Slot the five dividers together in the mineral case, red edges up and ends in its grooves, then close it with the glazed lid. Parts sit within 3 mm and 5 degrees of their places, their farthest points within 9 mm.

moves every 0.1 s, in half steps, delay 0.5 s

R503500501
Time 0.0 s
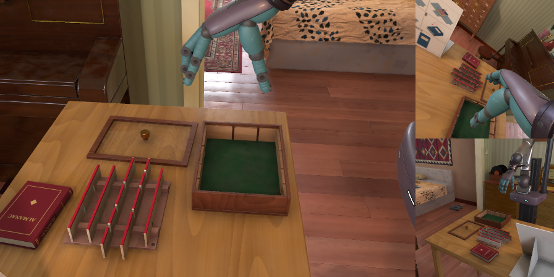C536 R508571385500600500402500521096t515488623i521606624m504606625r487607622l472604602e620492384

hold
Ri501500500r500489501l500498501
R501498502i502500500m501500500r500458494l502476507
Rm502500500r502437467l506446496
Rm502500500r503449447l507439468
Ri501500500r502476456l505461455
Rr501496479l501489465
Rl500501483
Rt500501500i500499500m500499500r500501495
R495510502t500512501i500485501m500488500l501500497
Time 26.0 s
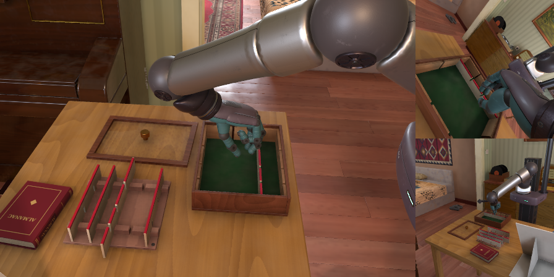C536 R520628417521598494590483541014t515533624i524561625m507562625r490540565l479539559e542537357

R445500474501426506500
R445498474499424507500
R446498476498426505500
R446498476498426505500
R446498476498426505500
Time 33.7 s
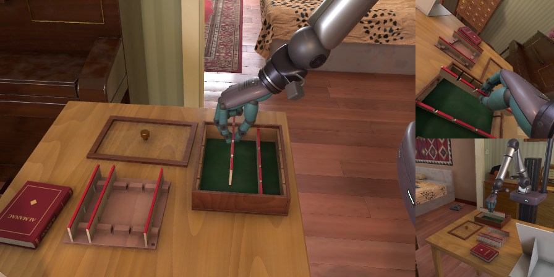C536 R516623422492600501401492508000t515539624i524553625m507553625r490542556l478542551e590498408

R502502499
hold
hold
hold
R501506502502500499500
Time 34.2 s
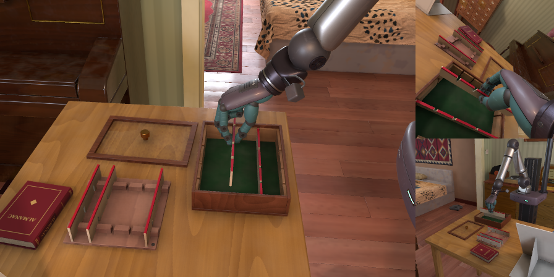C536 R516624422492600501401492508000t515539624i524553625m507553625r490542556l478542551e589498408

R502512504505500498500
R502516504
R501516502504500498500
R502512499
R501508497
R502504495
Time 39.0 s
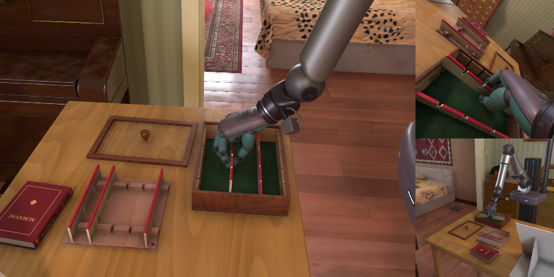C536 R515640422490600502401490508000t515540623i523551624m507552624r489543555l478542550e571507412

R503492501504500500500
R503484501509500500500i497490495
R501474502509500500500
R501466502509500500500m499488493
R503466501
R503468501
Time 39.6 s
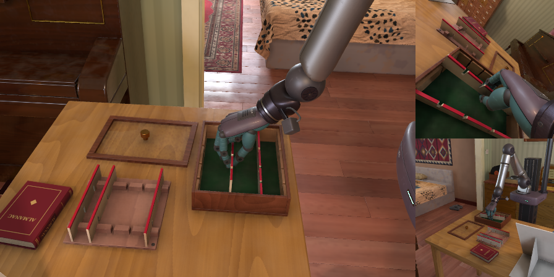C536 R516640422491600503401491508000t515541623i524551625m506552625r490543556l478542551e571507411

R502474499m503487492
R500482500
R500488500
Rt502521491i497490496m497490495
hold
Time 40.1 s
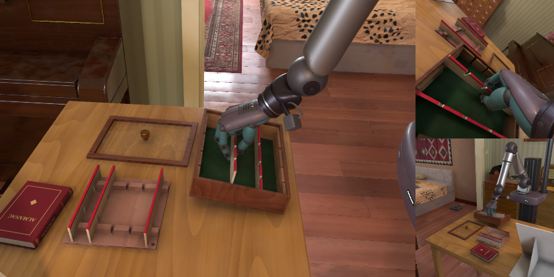C536 R516635423491599508401490507000t513543623i523551624m501552624r490543556l478542551e574504407

hold
Ri498488495m497488494
Rm498488493
hold
Rm501488493
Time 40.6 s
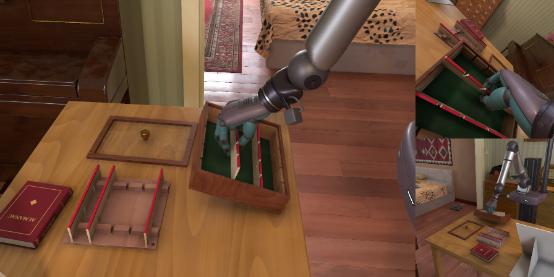C536 R516632423491599508401490507000t515544623i523551624m508552625r490543556l478542551e578502405

hold
R504500498t501521490
Rt500521490
hold
hold
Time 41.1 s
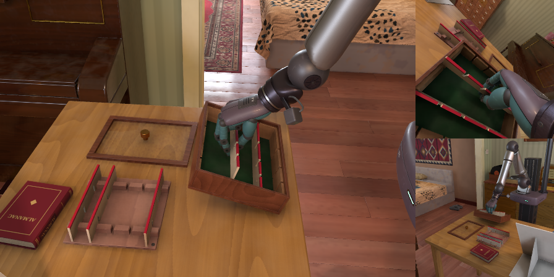C536 R516632423491599508401490508000t515544623i523551625m509551625r490543556l478542551e578502405

R503496501t500519491m497489494
R501494502t500517493i498490496m497490495
R500492500t499515493i498491496m497491495
Rt499514494m497492495
Rt499513495i498492497m498492496
R503494501
Rt500512495
R503494501
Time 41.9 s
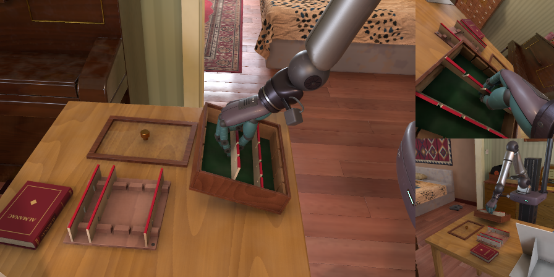C536 R516632423491599508401491508000t515544623i523551625m509551625r490543556l478542551e578502405

Ri499493497
hold
Rt500512496m499493496
R502496499
hold
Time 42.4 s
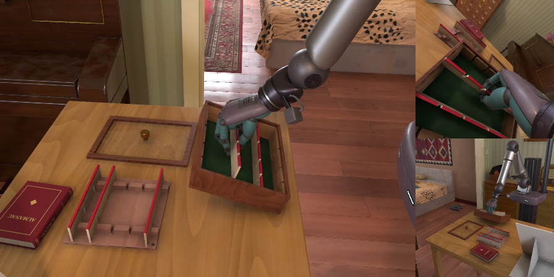C536 R516631423491599508401490508000t514543623i523551625m506551625r490543556l478542551e578501405

R502496499
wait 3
R500496500501500487500
R499496498503500472500
R499496498506502458500
R497498499508502453500
R498496501506502460500
R500496500505502472500
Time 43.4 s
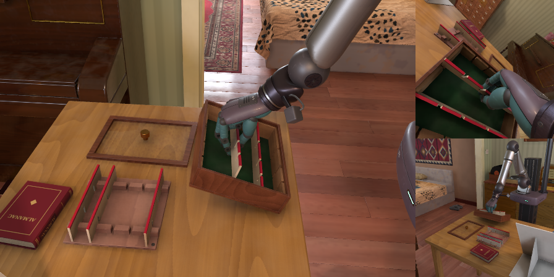C536 R516631423491599508401491508000t514543624i524551625m506551625r490543556l478542551e579501405

R502498499
hold
hold
R502498499499500498500
hold
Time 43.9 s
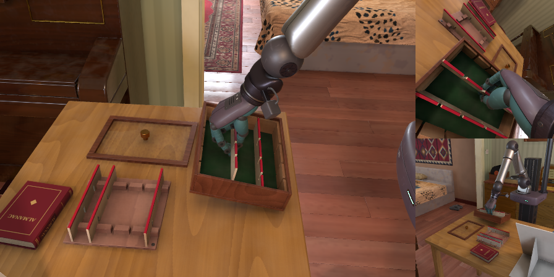C536 R516631423519597512402518509000t514543623i524551625m506552625r490543556l478542551e580501407

hold
R501498502
hold
hold
R502496499
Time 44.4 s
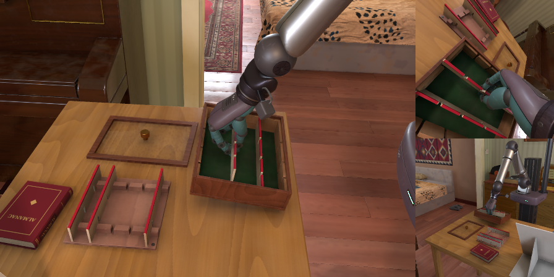C536 R516632422524596512403523509000t514543623i524551625m506552625r490543556l478542551e579501407

hold
hold
hold
R502500499i497492497m500491495
R502502499499500503500
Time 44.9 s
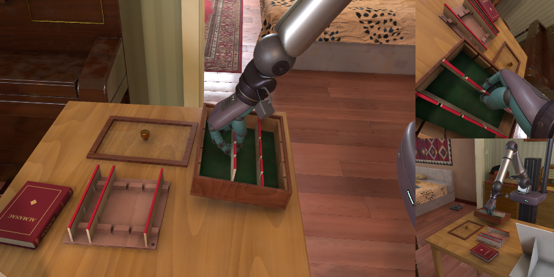C536 R516632423524596512403523509000t514543623i524551625m506552625r490543556l478542551e579502408

R502504499
R503506501498500505500m498492496
R502508499497500508500
R502508499496500511500
R502510499496500511500
R503510501495500513500
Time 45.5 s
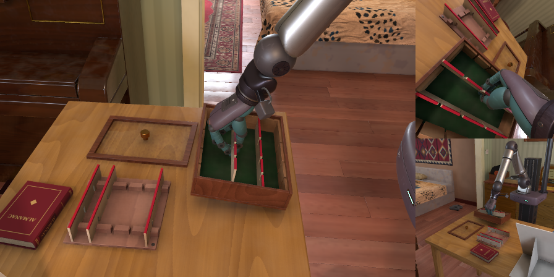C536 R516632422524596512403523509000t514543623i523551625m507551625r490543556l478542551e579502408

R503512501493500514500
R504512500494500516500
R504514500492500517500
R504512498493500518500
R502512499493500518500
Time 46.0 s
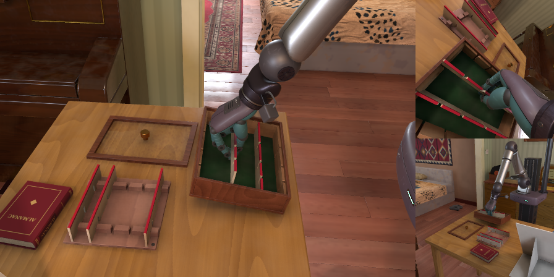C536 R516634422518598510402517509000t514543623i523551625m506551625r490543556l478542551e578502408

R504510500494500516500
R503508501495500513500
R503506501497500512500
R504506500496502511500
R504506498e488512503
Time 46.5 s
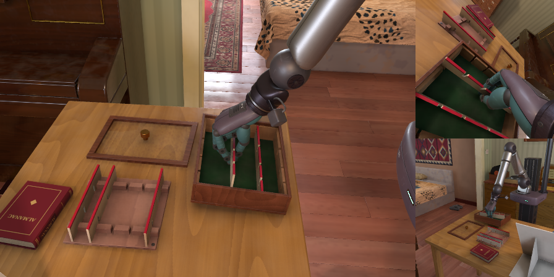C536 R516638422507600505401506508000t514543624i523551625m506551625r490543556l478542551e575504410

Re492508501
R502504499497500503500
hold
Rt501515495i499494498m500494497
hold
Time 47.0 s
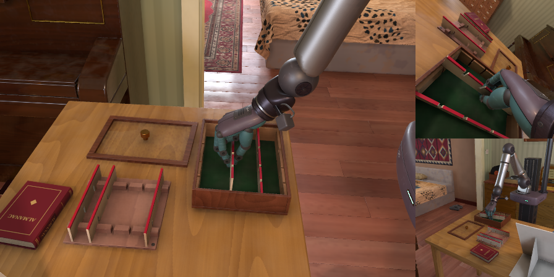C536 R516640422497600502400497508000t514542624i523551625m506550625r490544556l478542551e573506412

hold
Rm499494496
hold
R502496499500500500500
hold
hold
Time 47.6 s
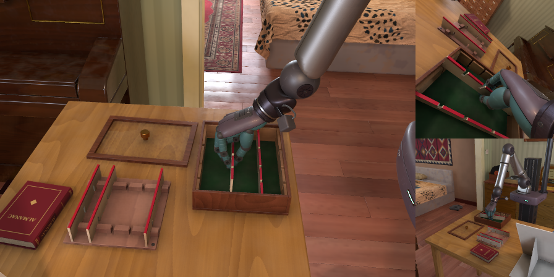C536 R516640422496600501400496508000t514541624i523550625m507550625r489544556l478542551e572507412

Rt502515494
R503500501t501509497i499496499m499496498
R503502501497502503500t500501500i500499500m500499500
R503504501496504506500t500498500i500501500m500502500
Rt500496500i500506501m500504500
R504500500t500493499i500508499m500510499r500499502l500499501
R504492500t501488499i500512499m500513500l501497503
R504480500t501492500i500509499m500510500r500498508l500499504
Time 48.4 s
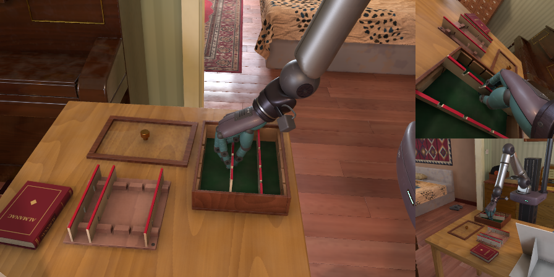C536 R516640422496600502400496507000t514541624i523552626m506550625r490544556l478542551e572506412

R504460500t501496500i500505500m500505500r500498505l501498504
R503444497m500501500r501497505l501499505
R503432492r500499503l500500503
R501432478t500506500i501496500m500495500r500500504l501500504
R499440459t500505500
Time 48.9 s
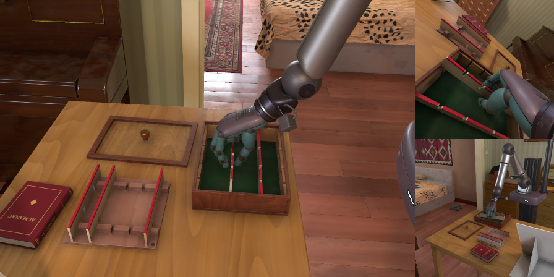C536 R516640422494600500401494509016t514531624i523561625m506562625r490542558l478540552e572507412

R498452440i500496500m500495500
R497468423t500504500i500495500m500495500
R497480418i500495500m500495500
R497492423t500504500i500495500m500495500
R498500435t500504500i500495500m500495500
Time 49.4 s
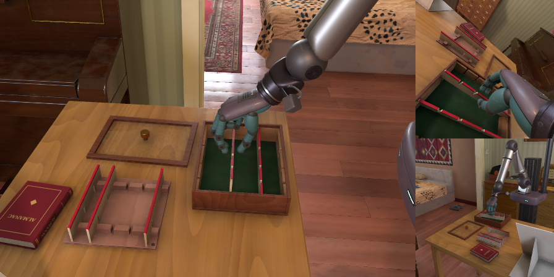C536 R516628420494600500401494509016t515532624i524562625m506562625r490540565l479539559e584500409

R500504454t500504500i500495500m500495500
R501504473t500504500i500496500m500497500
R501504488t500504500
Rt500504499i499497499m500497499r500500499l500500499
Rt501510497i498494498m500495498r500500497l500500498
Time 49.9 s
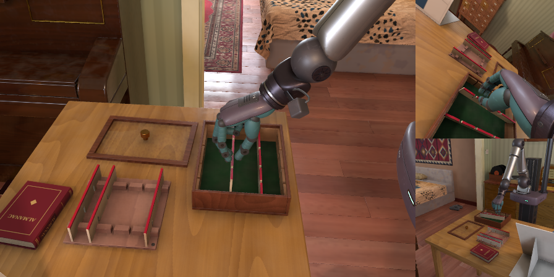C536 R515622405494600500401494509003t515537624i524555625m506554625r490540567l479539560e588496397

Rt501512496i498494498m499494497l500500497
Rt500503499i499498499m500498499r500500497l501500497
Rm500499499r500500497
Ri500498499l500501498
Rt500504498r500501498
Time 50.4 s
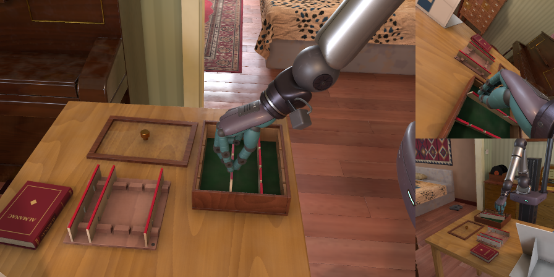C536 R514623400494600500401494509000t515541624i524551625m506550625r490540566l479539559e587496392

R502500499
R503504501t500504499
R504508500
R504512500
R504514500
R502514499
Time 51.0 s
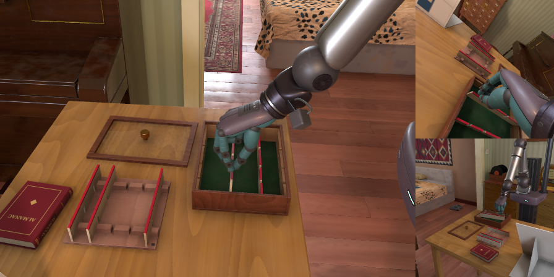C536 R514623400494600500401494509000t515542624i524550625m507550625r490541561l479540555e586496392

R504514498
R502516499
R502518499
R502518499
R504518498
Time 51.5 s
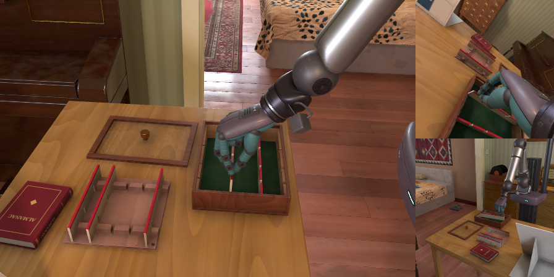C536 R515625400494600500401494509000t515542624i524550625m507550625r490541561l479540555e584497392

R504518498
R504518498
R503516501
R503514501
R503512501
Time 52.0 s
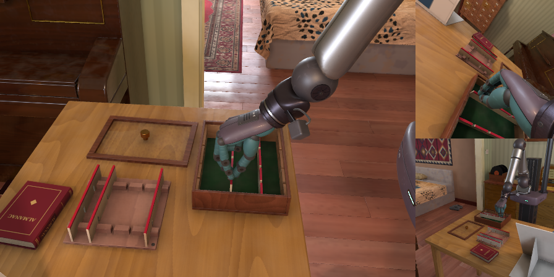C536 R514628399494600500401494509000t515542624i524550625m507550625r490541561l479540555e581498392

R503510501
hold
hold
hold
R503498501
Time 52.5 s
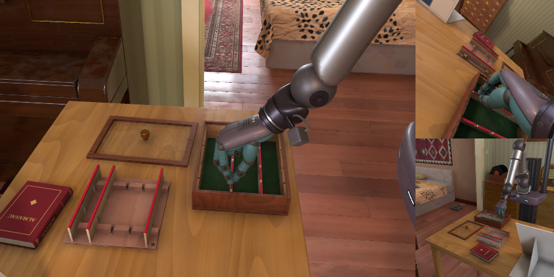C536 R514631399494600500401494509000t515541624i524550625m506549624r490541561l479540555e578499392

R503492503
R504488509
R505484522
R506486548
R508490573
R510494592
